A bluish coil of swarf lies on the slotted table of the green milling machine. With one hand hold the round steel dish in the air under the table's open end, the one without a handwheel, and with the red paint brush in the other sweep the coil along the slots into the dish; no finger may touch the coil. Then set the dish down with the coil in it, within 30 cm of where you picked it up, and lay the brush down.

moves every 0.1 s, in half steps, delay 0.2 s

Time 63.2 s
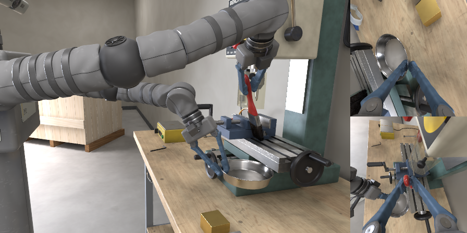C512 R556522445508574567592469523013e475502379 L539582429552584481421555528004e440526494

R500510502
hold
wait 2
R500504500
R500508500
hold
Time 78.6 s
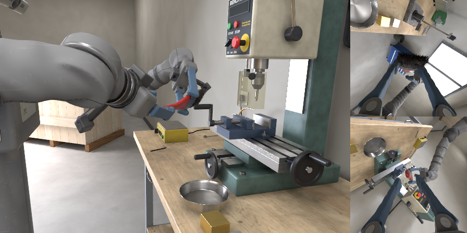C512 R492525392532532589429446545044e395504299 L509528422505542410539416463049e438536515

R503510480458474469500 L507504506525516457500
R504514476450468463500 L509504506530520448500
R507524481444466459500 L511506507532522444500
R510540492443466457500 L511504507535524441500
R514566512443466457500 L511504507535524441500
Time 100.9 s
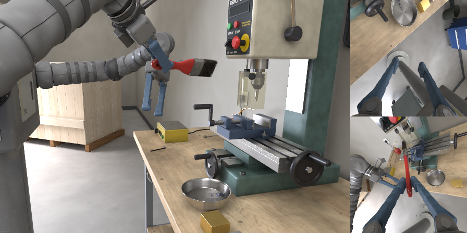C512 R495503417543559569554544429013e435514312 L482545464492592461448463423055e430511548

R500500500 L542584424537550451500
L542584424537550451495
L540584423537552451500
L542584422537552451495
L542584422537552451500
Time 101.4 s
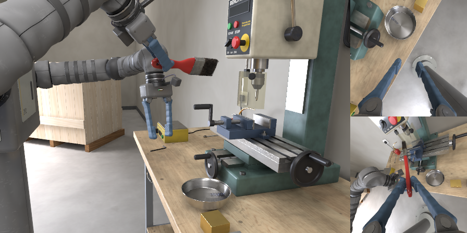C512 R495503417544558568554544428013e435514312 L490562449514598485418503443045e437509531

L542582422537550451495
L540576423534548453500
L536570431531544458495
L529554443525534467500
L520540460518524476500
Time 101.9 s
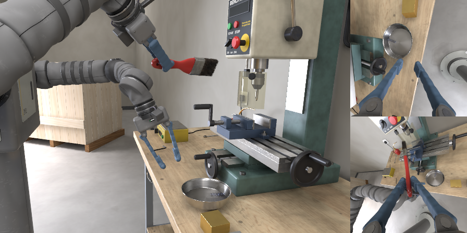C512 R495503417544558568554544428013e435514312 L499579434542591500411542480030e440510513

L512522476510514486500
hold
hold
L500502500
hold
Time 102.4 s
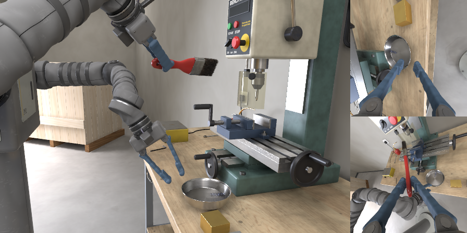C512 R495503417544558569554544428013e435514312 L502585427554584502416554497030e441513503

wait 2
L508516502
L516534502
L528560503e500550490
L533574502e498562485
L533570502
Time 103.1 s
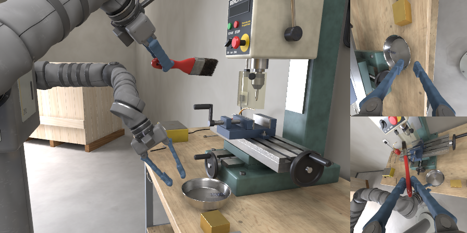C512 R495503417544558569554544428013e435514312 L503588427554584502416554497030e441514503

L525556500
L516534500
L508520500500500498500
hold
hold
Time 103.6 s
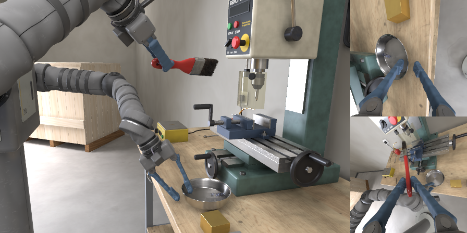C512 R495503417544558569554544428013e435514312 L509600427554584502416554497030e441524500

hold
L500500500500500500470
hold
hold
hold
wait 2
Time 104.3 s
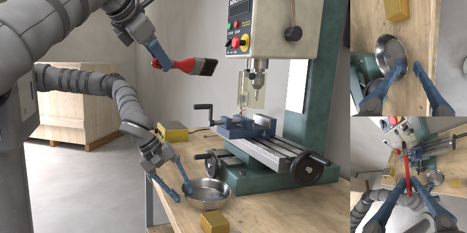C512 R495503417544558569554544428013e435514312 L509600427555584502416555497028e441525500

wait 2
L500498500
L500490500
L498476501
L495448503506500500500
L490424506513500499500
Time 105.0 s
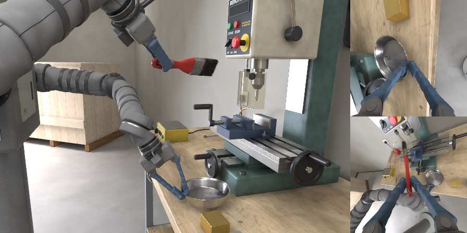C512 R495503417544558569554544428013e435514312 L509600427554584502416554497002e441525500

L486400507518500500500
L482394508520500501500
L482404508520500501500
L486426507516500500500
L491454504
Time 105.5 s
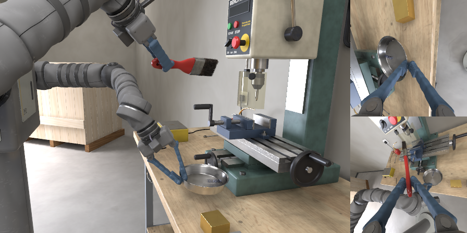C512 R495503417544558569554544428013e435514312 L507586428554584508416554501003e441513498

hold
L498490500502500499500
hold
hold
L500498500500500498500
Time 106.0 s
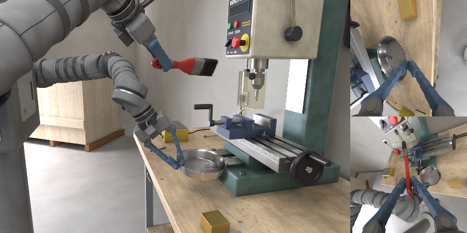C512 R495503417544558569554544428013e435514312 L505577429553584514415553505003e440504496

L499492504499500496500
L498484510495500495500
L495470528488498491500
L492454549483498487500e500484593
L489448578481496487500
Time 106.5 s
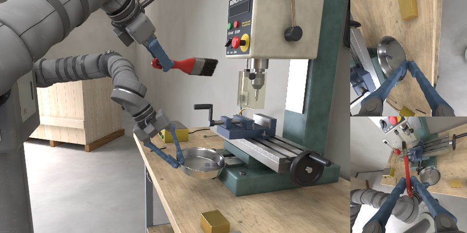C512 R495503417544558569554544428013e435514312 L505576430554583514416554505003e440504496

L487454602484496488500
L486466622489494493500
L487480637495494497500
L487488645499492498500
L488492649
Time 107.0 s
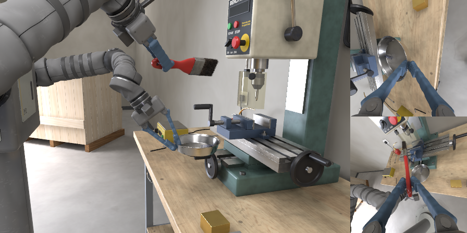C512 R495503417544558569554544428013e435514312 L502567447560580506420560496003e438500519

L492490648500494500500
L501484645498494500500e445504620
L518474634492492498500e444510610
L542462620486492497500
L564452609481492493500
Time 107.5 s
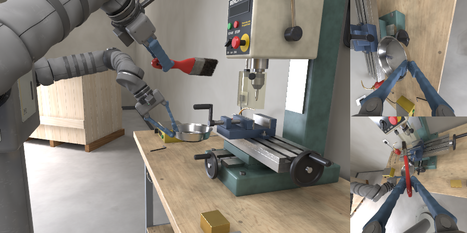C512 R495503417544558569554544428013e435514312 L501565477560580507421560492003e430498545

L583444597477494492500
L594444587471494491500
L601446575466496489500
L604452561462496486500
L603460550460498486500
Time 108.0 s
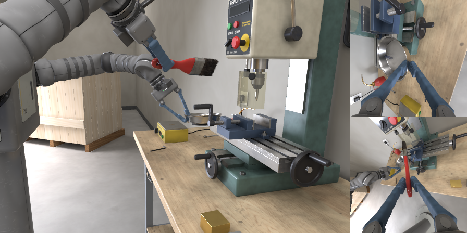C512 R495503417544558569554544428013e435514312 L515556497562579498423560480003e421502561

L591468539464498487500
L573476530472498489500
L549484520482498491500
L527490509
L512494503
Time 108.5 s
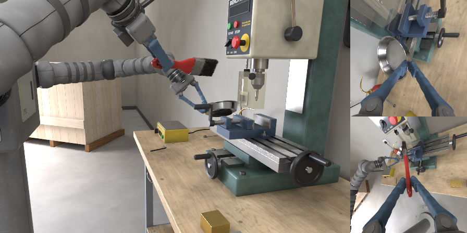C512 R495503417544558569554544428013e435514312 L533549506567572480427558464003e419511564

L504496501499500498500
hold
L500498500
hold
L500500498508500500500
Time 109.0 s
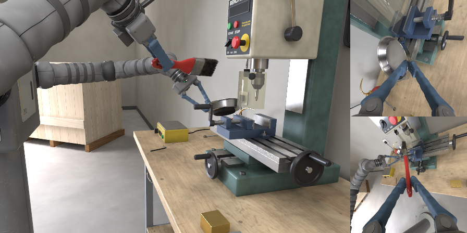C512 R495503417544558569554544428013e435514312 L536548507568570478428558462003e420513563

L500500498518500502500
L500502498534500504500
L499504498546500505500
L499504498554500507500
L500504498558500508500
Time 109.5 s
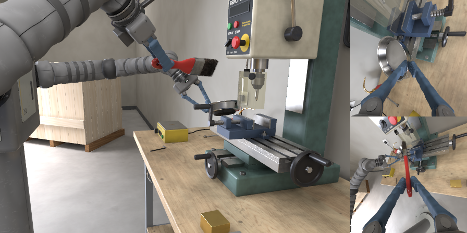C512 R495503417544558569554544428013e435514312 L536549507567573486427560468003e421510561

L500502498556498508500
L500500500552498507500
L500498500538498503500
L500498502524500502500
hold
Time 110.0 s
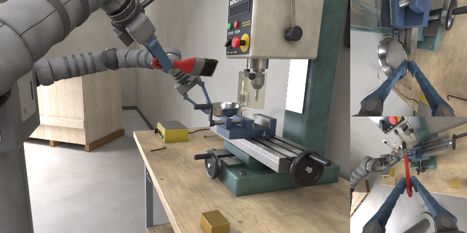C512 R495503417544558568554544428013e435514312 L536550506562577515423563491003e428498548

hold
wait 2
L500498500494500499500
L499498504484498496500
L498498510470496495500
L499498514456494493500
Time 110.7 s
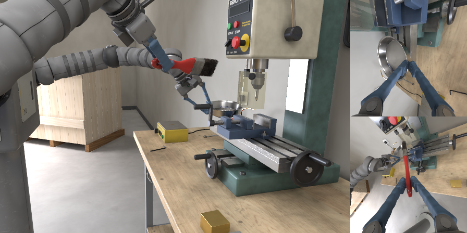C512 R495503417544558569554544428013e435514312 L536550506561577520422563496003e430496544

L499498512444492494500
L501494511435490494500
L507488504434488494500
L513480497432486493500
L520476486432484493500
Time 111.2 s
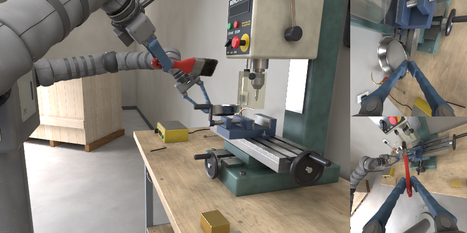C512 R495503417544558569554544428013e435514312 L536550508563578499425560474003e425503555

L524474477432482493500
L528474472433482496500
L529476468435484496500
L527478466437486497500
L523482465441488498500
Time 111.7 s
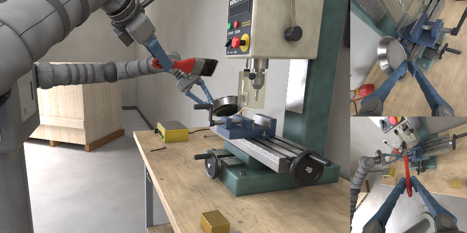C512 R495503417544558569554544428013e435514312 L539546506567569471431542441003e422515561

L520486468443490496500
L515490471448494495500
L512492476454496493500
L509494482459498492500
L506492485465500491500
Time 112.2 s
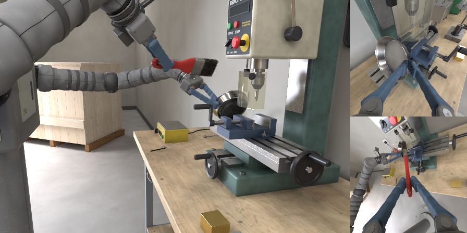C512 R495503417544558569554544428013e435514312 L544542499570552451436515424003e422527560

L504492491467500492500
L503492495469500490500
L503492497471500493500
L502492500473500493500
L501490504473500493500
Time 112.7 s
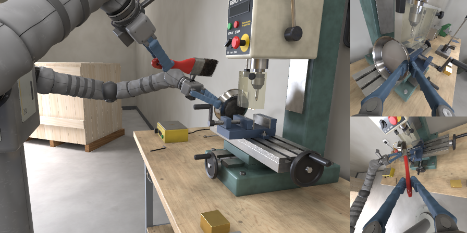C512 R495503417544558569554544428013e435514312 L545541496573535440437498422002e420538559

L498492508473500493500
L497492512471500491500
L497492514471500491500
L496494516469500492500
L495494519467500492500
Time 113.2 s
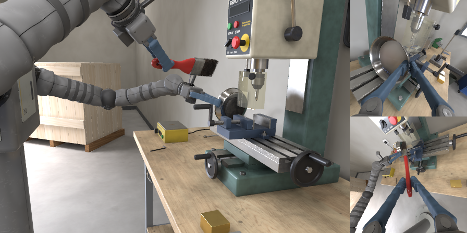C512 R495503417544558569554544428013e435514312 L545540497574520435437485424002e418547557

L495496521465500491500
L495496521467500490500
L497496522469500492500
L498496518475500494500
L497498512483500496500
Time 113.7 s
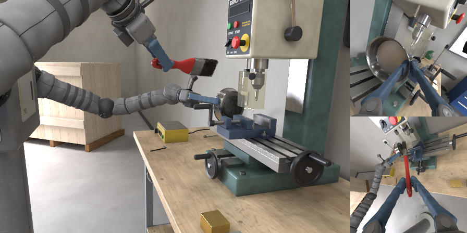C512 R495503417544558569554544428013e435514312 L544539501574501433436472429002e415558554

L498498508
L499500504
L500500502498500500500
hold
hold
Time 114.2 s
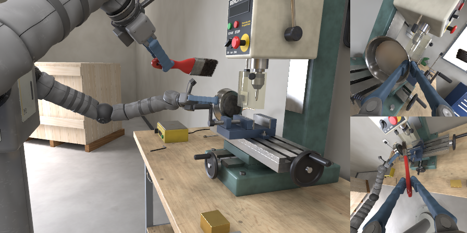C512 R495503417544558569554544428013e435514312 L544538503574491433435465433002e414562551

hold
R495500511 L500492500
R487498528e516494510 L499482504
R474498555498500500500e537492526 L497464512502500499500
R463498582e557488543 L493452521509500496500
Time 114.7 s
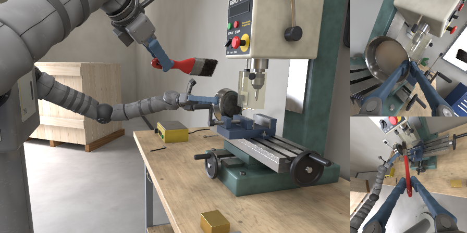C512 R495503417544558569554544428013e435514312 L544538503574491433435465433002e414563551

R454498604497502497500 L488456532523504491500
R448496619 L481472543538506489500
R442496626499502498500 L476494554553510484500
R441496628498502500500 L472512563564512481500
R441496628498502500500 L470524569573512481500
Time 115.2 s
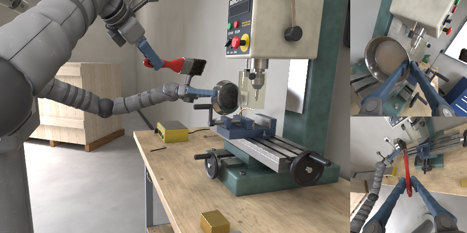C512 R487502435545559567554542427013e446511321 L542531509572497431433476430002e414557556

R441496630 L468530570575514480500
R441496630499500498500 L468534572577514480500
R441496628497502497500 L467538574577514480500
R450502626493504496500 L464550578575516481500
R464510621489508495500 L459562583572518483500
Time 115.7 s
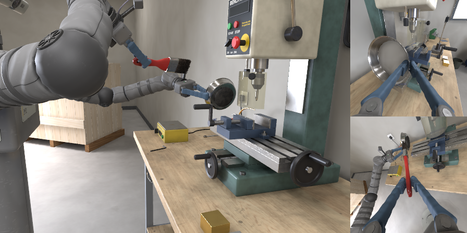C512 R475502461546560565553541425013e464503344 L536537522567523430426520435002e412544566

R489530611482514491500 L454578587570520484500
R516548603474522489500 L448590592570522484500
R541566593465530485500e496426656 L444598593569522486500
R559576587459534484500 L443602595569524486500
R568582583455536481500e464422668 L446604592569524488500
